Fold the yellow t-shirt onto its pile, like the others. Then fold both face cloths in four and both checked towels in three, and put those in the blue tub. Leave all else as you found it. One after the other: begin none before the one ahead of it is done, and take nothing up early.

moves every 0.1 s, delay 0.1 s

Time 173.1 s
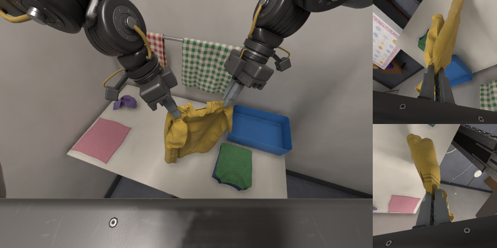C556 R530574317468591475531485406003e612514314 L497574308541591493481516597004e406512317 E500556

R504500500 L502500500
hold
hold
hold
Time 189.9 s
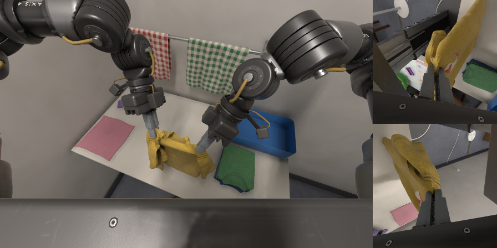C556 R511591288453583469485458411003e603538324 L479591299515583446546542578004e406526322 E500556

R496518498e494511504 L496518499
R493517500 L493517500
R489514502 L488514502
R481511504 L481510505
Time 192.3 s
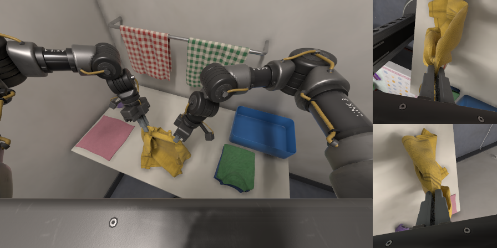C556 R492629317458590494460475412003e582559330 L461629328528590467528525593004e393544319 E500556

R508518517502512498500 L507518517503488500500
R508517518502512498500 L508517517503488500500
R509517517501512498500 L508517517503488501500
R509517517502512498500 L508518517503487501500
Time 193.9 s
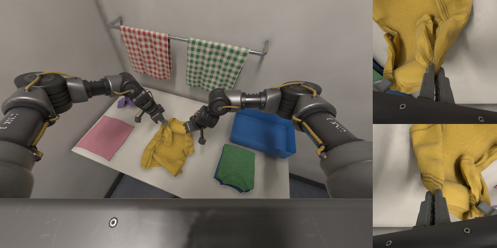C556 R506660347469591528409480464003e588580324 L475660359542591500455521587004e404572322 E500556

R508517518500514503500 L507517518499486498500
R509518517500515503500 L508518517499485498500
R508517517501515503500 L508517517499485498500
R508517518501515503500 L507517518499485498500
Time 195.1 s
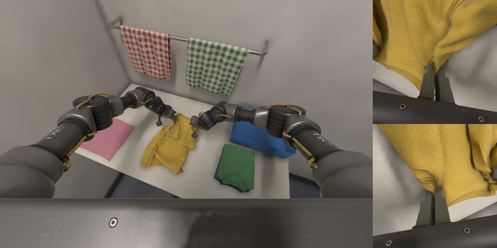C556 R516682370479588543409466524003e585597317 L485682382545588518416535541004e430591321 E500556

R503507508499506503500 L503507509498493499500
R502502504500504502500 L501503505499496500500
R501500501
hold
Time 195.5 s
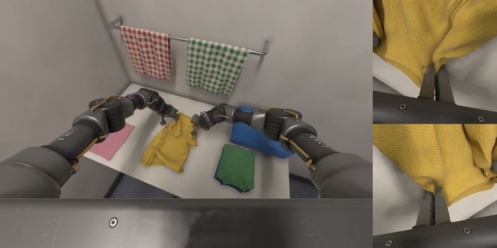C556 R517685373478587544413462532003e585599316 L486685385544587520413537533004e436592320 E500556

hold
R500500500 L499501500
R500500500500500499500
R499496497500498499500 L499497496501502500500
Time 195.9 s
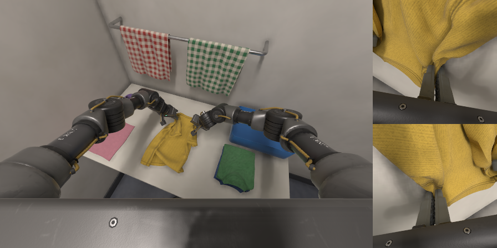C556 R517685373479587544413462532003e585599316 L486685385545587520413537533004e436592320 E500556

R498492492500495498500e503493504 L498492492502504501500
R496486487501492496500e506488506 L494486487503507502500
R494481483502490495500 L493481483504510502500e462487502
R493478479501488494500 L493477479505513502500
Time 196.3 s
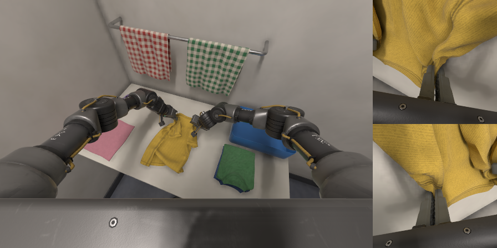C556 R516680369478587544409466523003e587594318 L485681381544588519415534541004e423589320 E500556

R493476477501486493500 L493475477505514503500
R494475478501485494500 L493474477504515503500
R495475479501485495500 L493474478504516503500
R494475480500484496500e503480508 L493475479503517503500
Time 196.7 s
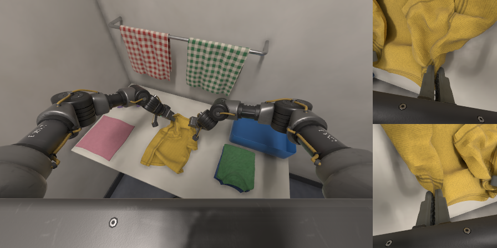C556 R513670360477588541404473503003e590588320 L482670371545588516425527560004e409582320 E500556

R494476480499483496500 L494475480502517503500
R494476481499483497500 L494475481501517502500
R495477482499484497500 L495476482500517502500
R495477483499484497500 L495476482500517503500
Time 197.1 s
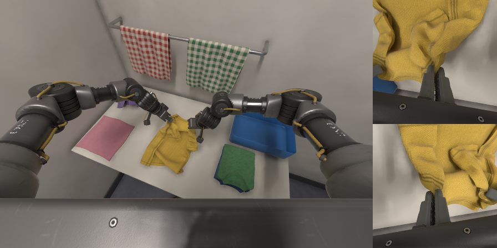C556 R511659351472589535405478479003e591580323 L479660363545589508441523577004e403573321 E500556

R495477483499484498500 L495476482501517503500e493475503
R495476482499483498500 L494476482501517502500
R496476482499483497500 L494475482501517502500
R495476482499484497500 L495476482501517503500
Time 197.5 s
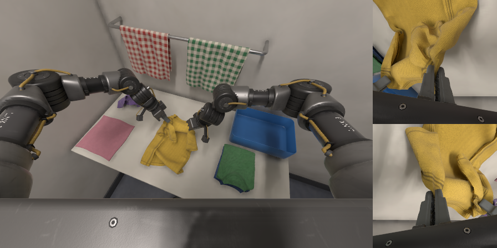C556 R508649344467591527412481456003e592572325 L477649355543590499461519590004e400564322 E500556

R495477482499484497500e497478506 L495476483501517503500
R495477482499483497500e496477506 L495475482501517502500
R496476482499483498500e496479504 L495474481501517502500
R496475480499485499500e498481503 L495474480499517502500
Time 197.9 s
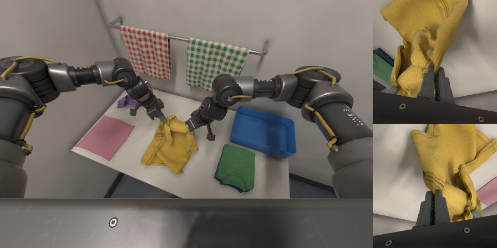C556 R506639336465592518425484436003e590564327 L475639347538592491483517597004e399555322 E500556

R496474480498486500500e501480503 L495474480498515502500
R496474479497487501500 L496474479497514501500
R497474478497488502500 L497473478496513500500
R497472477497488503500 L497471477496513500500
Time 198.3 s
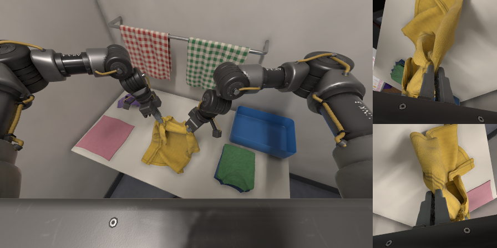C556 R505627327462592508439482423003e591555328 L473627339534592481504519598004e398546322 E500556

R498472476497488503500 L498471476496512500500
R499472475497488502500 L498471475495512500500e500478499
R499473475497488502500 L498472475495512500500
R499473475497487503500 L499472475496513500500
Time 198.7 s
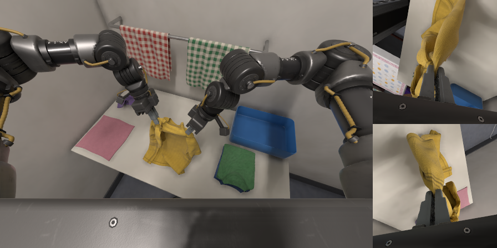C556 R504615317458591497455477414003e593549328 L472616328530590470521525595004e397538321 E500556

R499473475497488503500 L499472474496513500500
R499472474496488503500 L499471474495513500500
R499473474496488502500 L499473473495512500500
R500474474496490502500 L500473473495510501500e504480498
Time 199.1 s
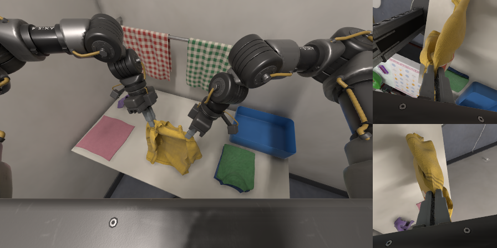C556 R503604306455588486472471409003e594542327 L472604317524588460538530588004e398531320 E500556

R499475474496493502500 L499474474495508501500e504473495
R500476473495495502500 L499475473494505502500e501475494
R500476472494496502500 L500475472494503502500
R501478474494497502500 L500477474494503502500
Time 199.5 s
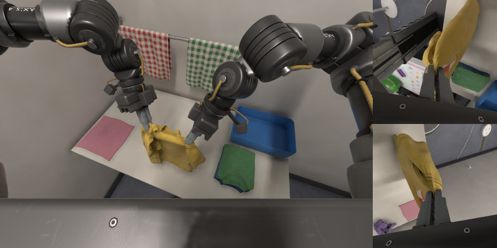C556 R503593294454586476482465408003e594536327 L472593306519585452545536582004e399522318 E500556

R501480477495498502500 L500479476494503502500
R500485481496498502500 L500484481495502502500
R500489486496498501500 L500488485
R500494492 L500493491498501501500
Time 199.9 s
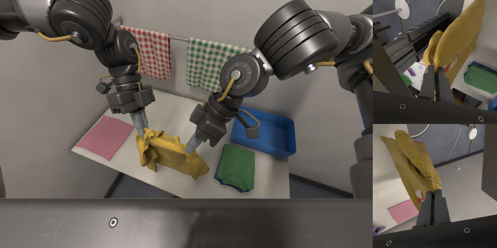C556 R504585285453583469486458410003e595534326 L472585297515582445546543578004e399519317 E500556

R500498497 L500497497
hold
hold
hold
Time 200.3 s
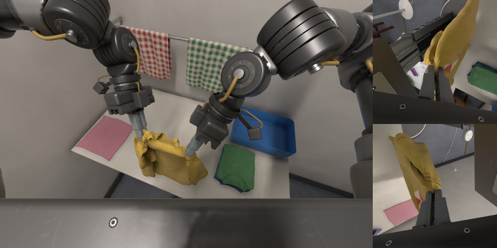C556 R504584284453582468486457411003e595533326 L472584295515582444547544577004e399519317 E500556

hold
R500503503 L499503503
R499507507 L499507507
R498512511500501500500 L498512512
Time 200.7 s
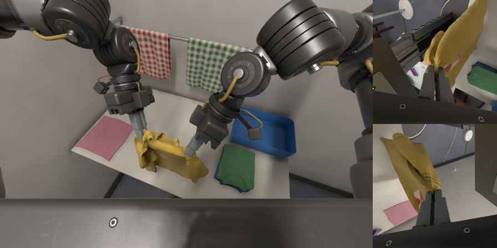C556 R503585285453582468486457411003e595535327 L472585296515582444547544577004e399520318 E500556

R498515515501501500500 L497515515501500499500
R497517518502501500500 L496517518503500499500
R494518520503501499500e495507502 L494518520504499499500
R493518520504502498500 L492518520504499499500
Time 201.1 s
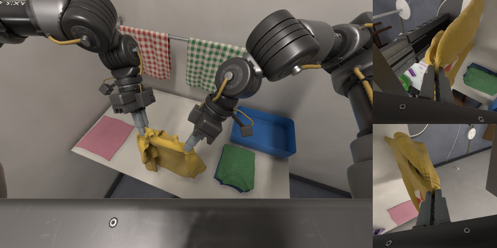C556 R502592291453583470485458410003e594540327 L471592303516583446547542578004e399523319 E500556

R492517521504502498500 L491517521504499499500
R493518521504502498500 L492518521504498499500
R495519521504503498500 L495519521504497499500
R497519521504504498500 L497519521505496500500e497506501
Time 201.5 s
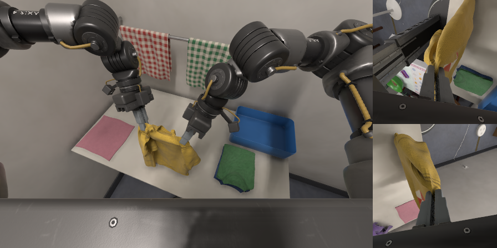C556 R499600300454585476481464409003e591543329 L467600312519585451545536581004e398527319 E500556

R498519521504505498500 L497519520505495500500e496505500
R498520520504506498500 L497519520505495500500
R498520520504506497500 L498520520505495500500
R499520521504506497500 L499520520505494500500
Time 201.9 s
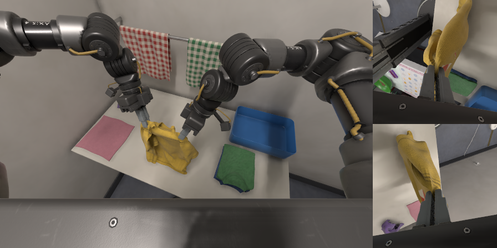C556 R497608309455588484473469409003e589547329 L466608321523588458539531587004e397531320 E500556

R500521521504506497500 L499521521505494500500
R501521520504506497500 L500521520505494499500
R502520519504506497500 L502520519505494499500
R504521519504508498500 L503520518504492500500
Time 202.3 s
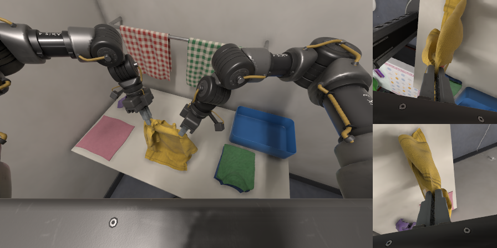C556 R497617318458590492464476410003e587552329 L466617330527590466532525592004e397537320 E500556

R505521518503510498500 L504521518503491500500
R505521518502511499500 L505521518503489500500
R506521518502512499500 L505521518503488500500
R506521518502513499500 L505521518502487500500
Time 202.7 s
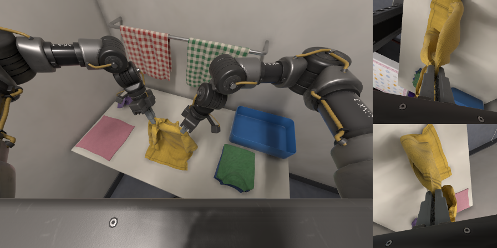C556 R499627326459591501451479415003e588558329 L468627338531591474518521596004e398544322 E500556

R506521518501514499500e500511498 L505521518502487500500
R506522518501514499500e499511498 L506521518502487500500
R506522518502513499500e499513498 L505522518502487500500
R506522518502513499500e499514498 L505522517502487500500
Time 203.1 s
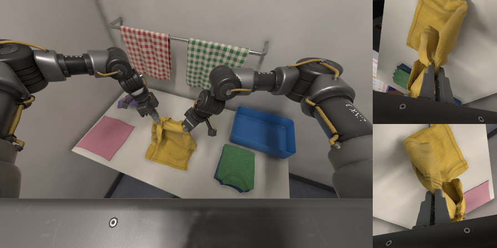C556 R502637334462592511435482426003e588564328 L470637346536592482500519598004e399552323 E500556

R506521518501514499500 L506522518503487501500
R507521518501514499500 L506521518503487501500
R507522517502513499500 L506521517502486500500
R507521517501514500500 L506521517500485499500
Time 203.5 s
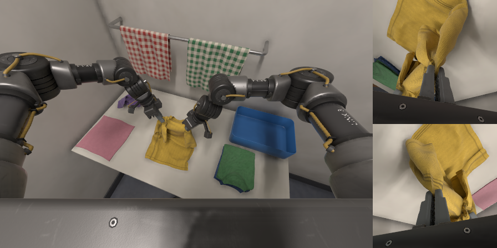C556 R504646342466592519422484440003e587571327 L473646353538592492481516597004e402559323 E500556

R507521517500515502500 L506521517499485498500
R507521518500516503500 L506521517499485498500
R507521518501516504500 L507522517499484498500e508517500
R507522518501516504500 L507522517498484497500
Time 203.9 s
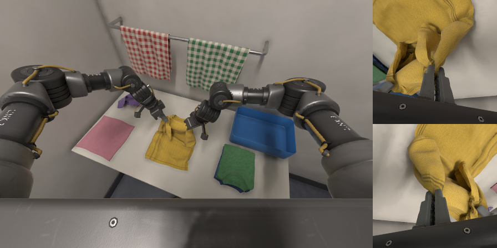C556 R507655349469591526411482458003e589578324 L476655361541591499460519590004e406567323 E500556

R507522517500516503500e501516494 L506522517498484497500
R507522518500517503500e498513495 L506522518498484498500
R506521517500516503500 L506522518499484498500
R507521518501516503500 L507521517499484498500
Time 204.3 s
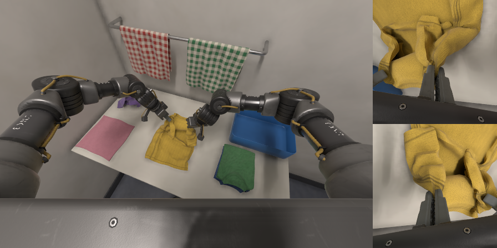C556 R510665357472590534405477480003e588585322 L478665369544590506441524577004e411576323 E500556

R507521518501516504500 L506521517498484498500
R507520518500516504500 L506520518498484498500
R508519518500516504500 L507519519499484498500
R507518518500516504500 L507519518498484497500
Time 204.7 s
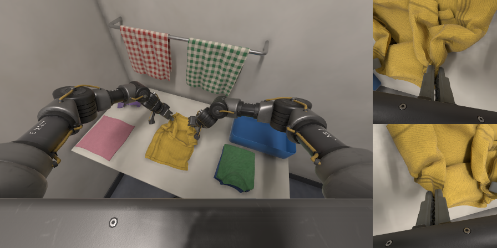C556 R512674365475588540404472502003e587592319 L481674376545588514426528561004e419584322 E500556

R507518518500516505500 L506519518497484496500
R507516518500515506500 L506516518496485497500
R507514516500514505500e494509496 L506514516497487497500
R505510512500511504500e494505498 L505511512498490498500
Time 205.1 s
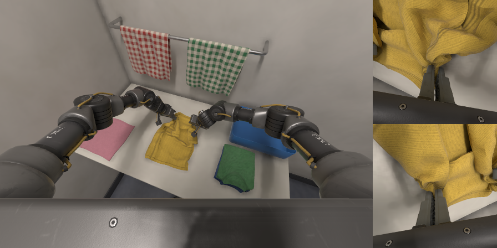C556 R516682372478587544409466523003e584597316 L484682384546587519416535541004e432590321 E500556

R503507509500508503500 L502508508498493499500
R501503505 L500503505499496499500
L500501501500498500500
hold
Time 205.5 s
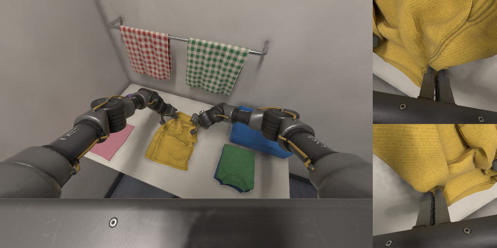C556 R516685375479586546413462532003e583599316 L485685387546586521414538533004e437592320 E500556

hold
R501500500
R501500500500501500525 L500500501500500500524
R502499499 L498500501
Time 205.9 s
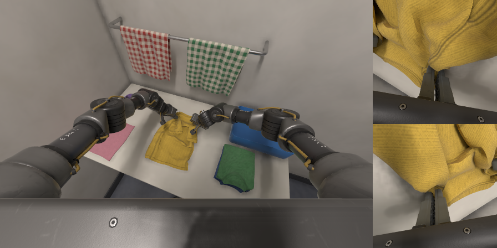C556 R517685375480586546413462532003e583599316 L485685387546586521413538533011e437592320 E500556

R502499499 L497499501
R502498499 L497498501
R502498498 L497498501
R503498499 L497498501
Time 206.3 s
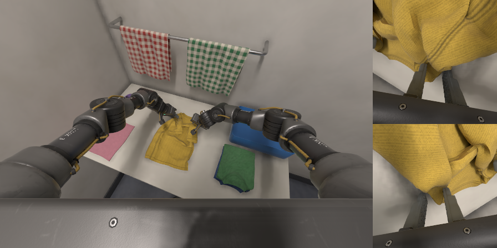C556 R518684375480586546413462532028e584598316 L484684388546586522413538533028e436592321 E500556

R504499499 L497498501
R504499499 L498498501
R503499498 L498498501
hold
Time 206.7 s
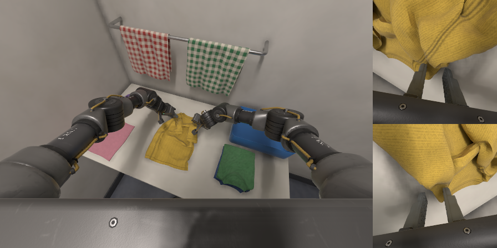C556 R519684374480586546413462532028e586598315 L483684388546586522413538533028e436591321 E500556

hold
R500499500 L500500500
hold
hold
hold
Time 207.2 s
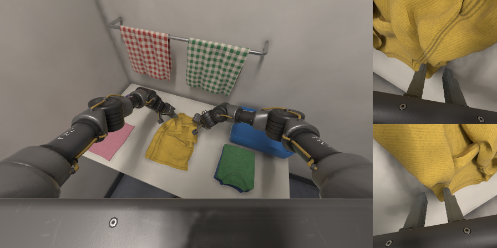C556 R519683374480586546413462532028e586598315 L482683388546586522413538533028e436591321 E500556

R502495499 L498494500
R505488497 L495487501
R508481495499499500500 L491480501499500500500
R510477493 L490477499
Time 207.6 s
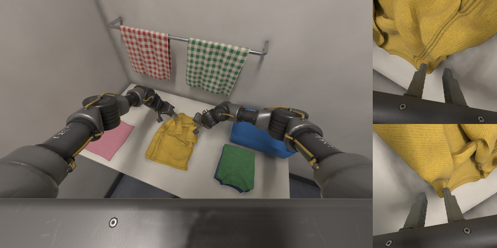C556 R522679373480587546413463532028e590596316 L481679388546586521413538533028e430588322 E500556

R511475490498498500500e519485503 L487476499499501501500
R512477487498496499503e519483503 L484476498499504502503
R513478486498493497500 L482478496500507504500
R512480483497490496503 L480479493501509505505
